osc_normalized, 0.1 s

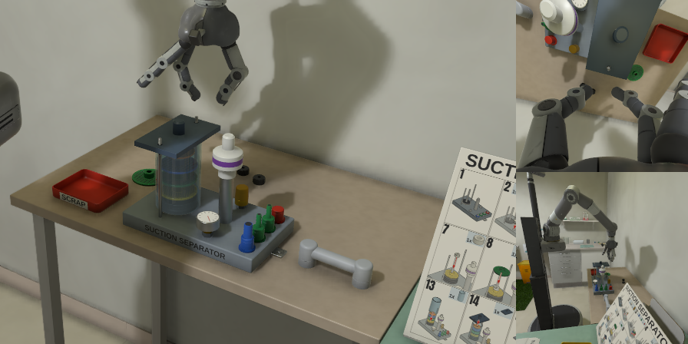R 543 -263 242, 1 -1 -100, 5 100 -1, 33, tips 0 -29 175, 30 125 157, 0 27 178, -30 125 157. Base. Camera -741 -644 782, 86 18 -47, 24 -97 6

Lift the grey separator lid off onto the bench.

[-0.122, 0.042, 0.018, -0.001, 0.003, -0.067, 0.57, 0.000, 0.000, 0.000, 0.000, 0.000, 0.000, 0.000, 0.000, 0.000, 0.000, 0.000, 0.000, 0.000, 0.000, 0.000]
